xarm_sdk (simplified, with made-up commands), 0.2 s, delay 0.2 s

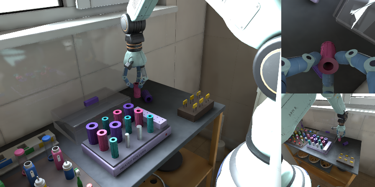R 548 -123 874, 1 0 -100, 100 3 1, 24, tips 0 -20 145, 18 10 145, -17 10 145. Base. Camera -95 445 1272, 66 -60 -46, -69 -72 -5
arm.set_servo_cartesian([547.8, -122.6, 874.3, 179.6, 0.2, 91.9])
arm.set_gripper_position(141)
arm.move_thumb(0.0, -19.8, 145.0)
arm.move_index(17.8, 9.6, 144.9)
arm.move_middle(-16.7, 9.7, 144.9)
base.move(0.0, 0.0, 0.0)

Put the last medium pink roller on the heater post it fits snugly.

arm.set_servo_cartesian([500.8, -68.7, 934.7, 179.8, 0.2, 91.9])
arm.set_gripper_position(51)
arm.move_thumb(0.0, -7.5, 139.4)
arm.move_index(1.4, 1.1, 136.3)
arm.move_middle(-0.8, 0.7, 136.0)
